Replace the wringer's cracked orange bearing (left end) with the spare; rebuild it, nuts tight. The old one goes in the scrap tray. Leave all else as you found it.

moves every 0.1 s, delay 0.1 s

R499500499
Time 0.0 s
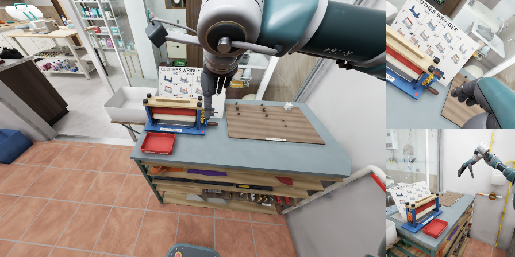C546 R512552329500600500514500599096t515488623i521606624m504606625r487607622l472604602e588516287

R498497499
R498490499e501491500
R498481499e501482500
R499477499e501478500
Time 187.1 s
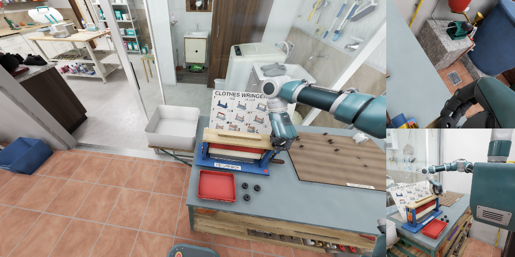C546 R584606334500600500534500406017t515531624i524563626m506563625r490543556l478541551e602542285

R498499499500513499500t500501500i500499500m500499500e497496502
R498499499500523500500t500499500i500501500m500501500
R498499499500533500500t501499500i500502500m500502500
R499500499500544501500t501498500i499502500m500502500e507507494
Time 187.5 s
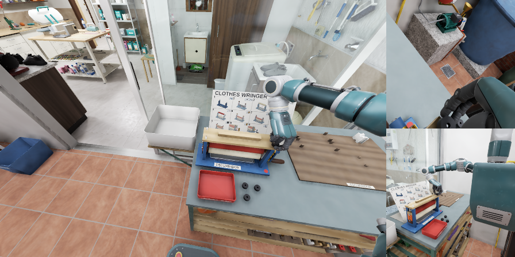C546 R584606334500600500511500401020t514529625i525565626m506564625r490543556l478541551e602542284

R500500498500552500500t501497500i500502500m500503500
R500499498500556500500t501495500i499505500m500504500r500498502l500499502e517505481
R500499498500557501500t500497500i499504499r500499503l500499503
R499498499500556501500i499502499r500498507l501497504
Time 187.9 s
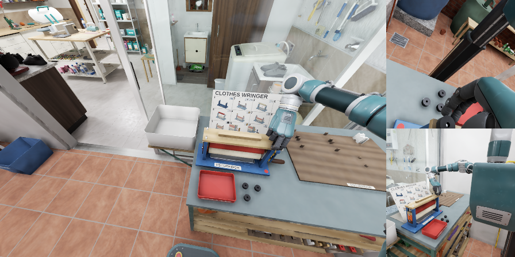C546 R584607334501600500441500419028t515525625i524568626m506568625r490542557l478541552e608544277

R499498498500556500500r500500505l501499505
R499498499500557500500i500499500r500499503e525504456
R499498499501557500500r500500502l500500503
R499499499501557500500r500500502e520501451
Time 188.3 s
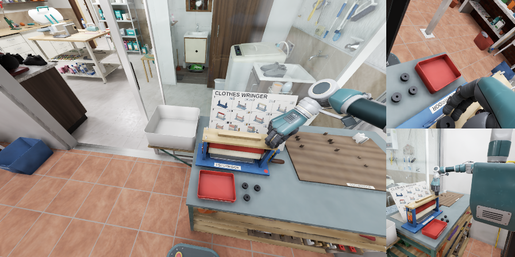C546 R584606334501600499401501487030t515525625i523569625m506569625r490541563l479539557e618546260

R499499498501556500500r500500502l500500502
R498499498501552501500r500500502
R498499499502547500500
R498499499501544500500r500499501e505499473
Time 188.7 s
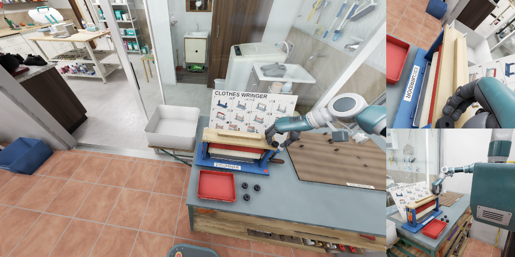C546 R584606334500600499420501560029t515525625i523569625m506569625r490541565l478539559e624546243

R498499499501541500500r500499501
R497499498500539500500
R497500498500539500500e501506494
R498499499500540500500
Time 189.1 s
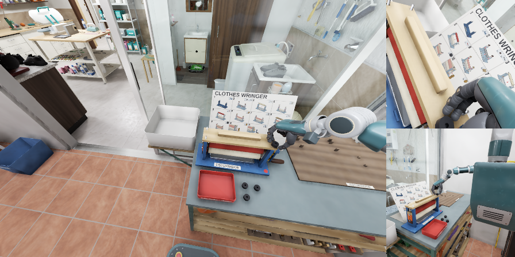C546 R584607334500600499466501594029t515525625i523569625m506569625r490540566l478539559e625547237

R499500499500541500500
R498499500501544500500
R498500500500547500500e493489529
R498500500500551500500
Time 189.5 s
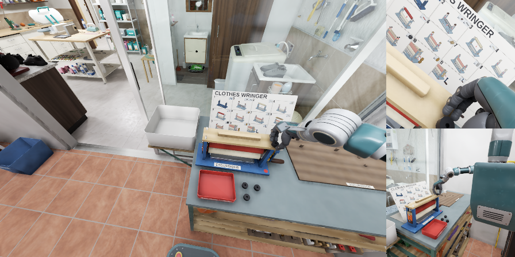C546 R584607334500600500525500597029t515525625i523569625m506569625r490540566l478539559e623545244

R499499500500554499500
R498500499499556499500e480485552
R498500499499557500500
R499500499499557500500e474493549
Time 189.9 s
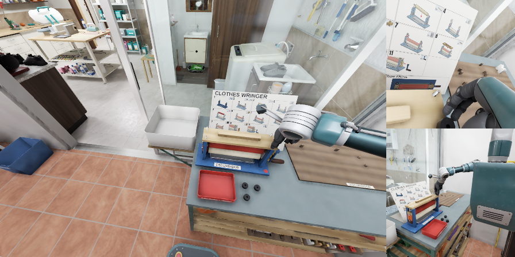C546 R584606334500600501585500552029t515525625i523569625m506569625r490540566l478539559e616539263

R499500499498557500500
R498499498498545500500
R498500498498524500500
hold
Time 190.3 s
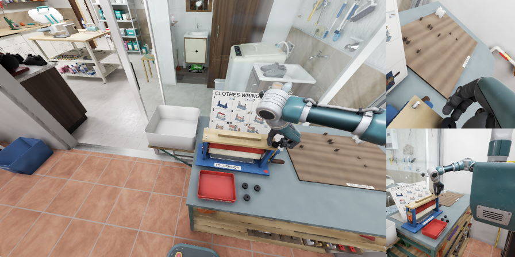C546 R584607334500600501599500486029t515525625i523569625m506569625r490540566l478539559e609540275

hold
hold
Rt500506500i500495500m500495500
R498500499500499499500
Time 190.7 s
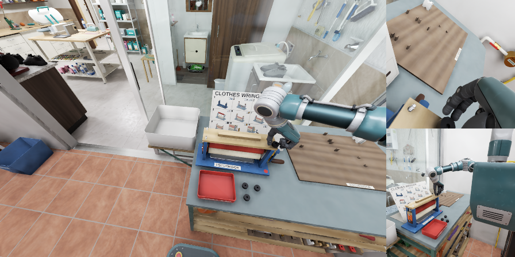C546 R584607334500600500599500484029t515525625i523569625m506569625r490540566l478539559e608540276

R499500498501498499500t500506500i500495500m500495500
R499499498501496500500t500501500i500494500m500495500
R500499498500493500500i500494500m500499500e503495494
R499499498500488500500t500504499i500499499m500499499
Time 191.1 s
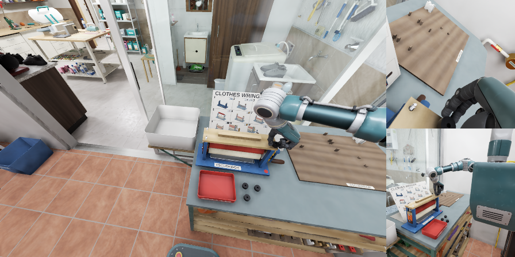C546 R584607334500600500599500488020t515528625i524563626m506563626r490540566l478539559e609539275

R498499498500479500500t500511497i500498498m500498498r500500499l500500499
R499500499500470500500t500515496i499496498m500495498r500500497l501500497
R500499499500459500500t500515496i499493498m500494498
R500498499501451499500r500500497e522505459
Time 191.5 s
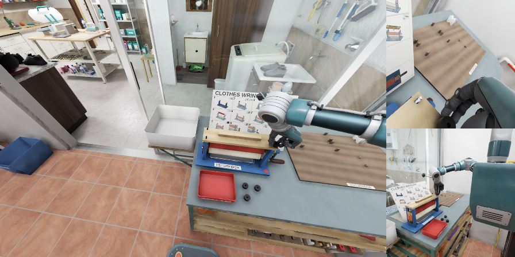C546 R584607333500600500598500522018t516530625i524563625m506563625r490540564l479539558e614539266

R500498498501446499500r500500497l501501498
R500498499501445500500t499514496l501501498
R500498499501446500500r500500497l500500498e517514449
R500498499501448500500r500500497l500500498
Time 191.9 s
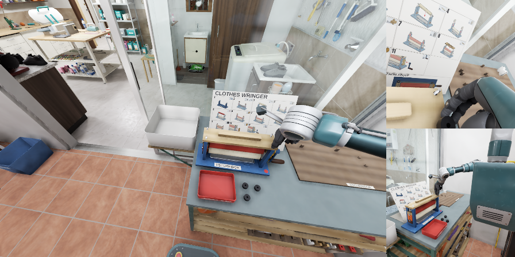C546 R584607334500600499556500583018t517530625i524563625m506563625r490540561l479540555e623544247

R500498499501451500500
R500498499501455500500r500501497l500501498
R500498499501458500500
R500498500501460500500
